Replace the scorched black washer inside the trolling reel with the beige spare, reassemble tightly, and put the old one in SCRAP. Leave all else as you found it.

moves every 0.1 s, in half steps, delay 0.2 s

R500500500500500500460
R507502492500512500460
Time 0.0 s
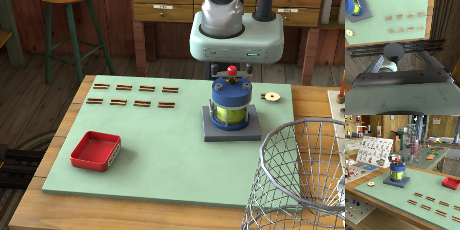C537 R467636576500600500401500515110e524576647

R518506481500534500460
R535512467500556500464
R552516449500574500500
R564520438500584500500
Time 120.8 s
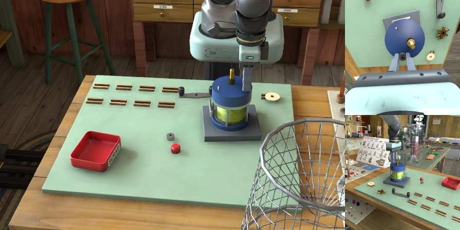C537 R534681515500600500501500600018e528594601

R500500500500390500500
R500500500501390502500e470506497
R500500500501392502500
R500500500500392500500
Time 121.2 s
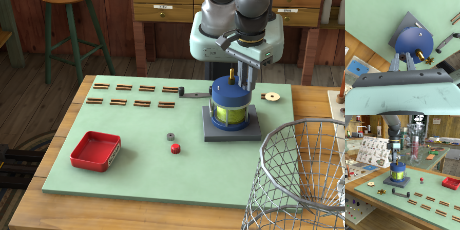C537 R534681515500600500427500568018e523594600

R500500500500390500500
R500500500501390502500
R500500500501392502500
R500500500501390502500
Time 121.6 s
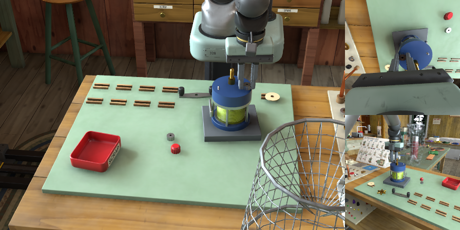C537 R534681515500600500402500481018e515596600

R500500500501390502500
R500500500500390500500e466512495
R500500500500392500500
R500500500500392500500
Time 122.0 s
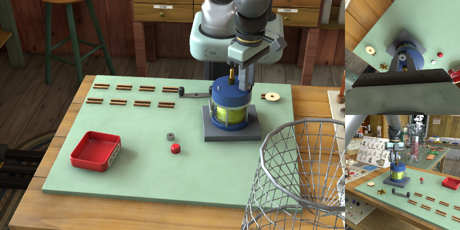C537 R534681515500600500439500420018e511597599

R500500500500390500500
R500500500500390500500
R500500500500392500500e465520493
R500500500500392500500
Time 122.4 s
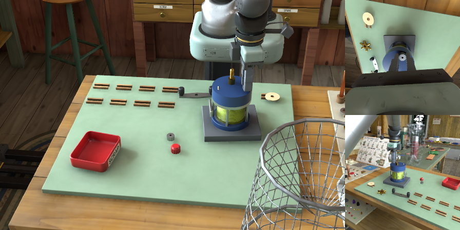C537 R534681515500600500529500404018e503601597

R500500500500390500500
R500500500500390500500
R500500500500416500500
R500500500500460500500
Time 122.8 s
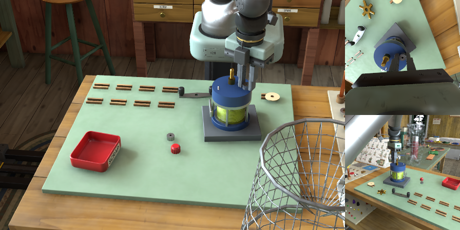C537 R534681515500600500585500447018e498605596

hold
hold
R500500500500500500510
hold
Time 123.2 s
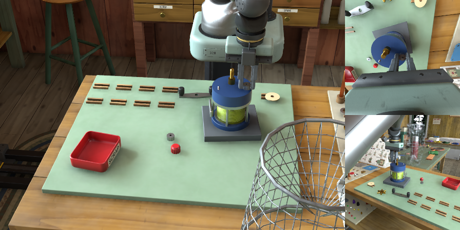C537 R534681515500600500599500484018e495607595

R500500500500508500500
R500500500500548500500
R500500500500588500500e519486506
R501500502500606500500
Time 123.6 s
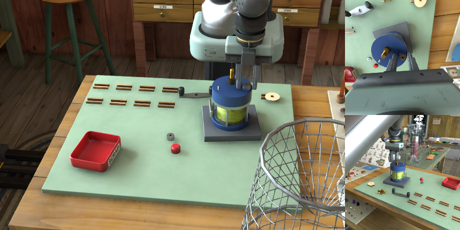C537 R534681515500600500598500481028e495607595

R500500500500608500500
R500500500500610500500
R500500500500610500500
R500500500500610500500
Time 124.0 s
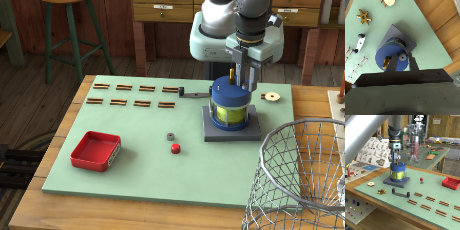C537 R534681515500600500551500414028e502602597

R500500500500608500500
R500500500500608500500
R500500500500610500500e524490505
R500498500500610500500
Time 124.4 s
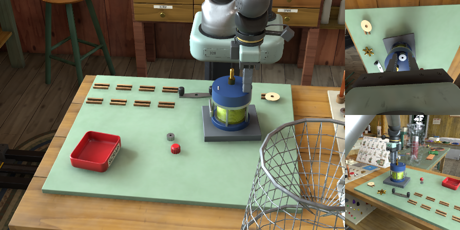C537 R534681515500600500481500402028e508599598

R500500500500608500500
R500500500500608500500
R500500500500608500500
R500500500500610500500
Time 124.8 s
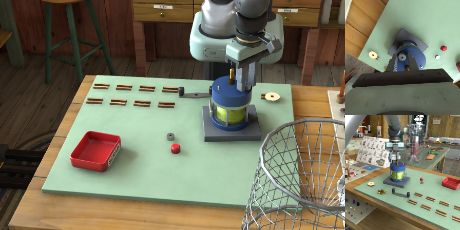C537 R534681515500600500409500457028e515596599

R500500500500610500500
R500500500500608500500
R500500500500608500500e517496502
R500500500500610500500
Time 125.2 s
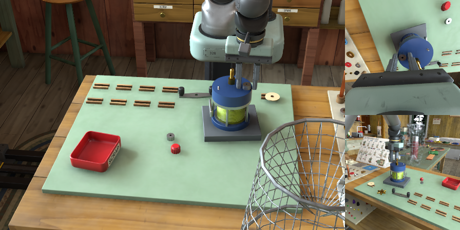C537 R534681515500600500404500529028e520595600

R500500500500610500500
R502500499498610501500
R500500500498610501500
R498500501500608500500
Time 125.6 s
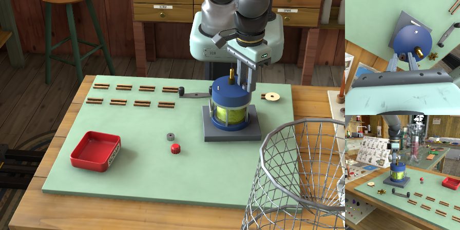C537 R534681515500600500457500590028e525594600

R500500500500608500500
R500500500500610500500
R500500500499602498500
R500500500499562498500
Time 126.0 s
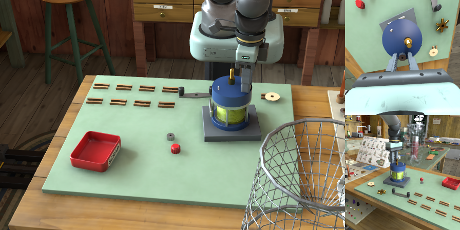C537 R534681515500600500547500588028e532594600

R500500500500522500500
R500500500
hold
R500500500500498500472
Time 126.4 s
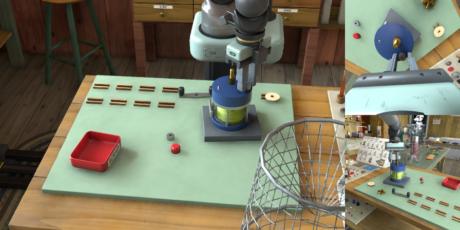C537 R534681515500600500577500563028e533593601

hold
R500500500
hold
R500500500500492500500
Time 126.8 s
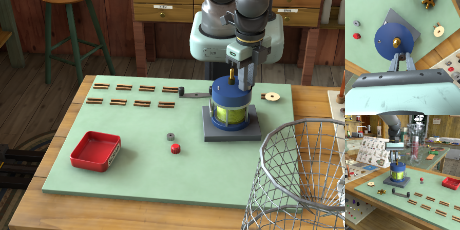C537 R534681515500600500577500564018e533593601

R500500500500454500500e484500499
R500500500500412500500
R500500500500394500500
R500500500500392500500
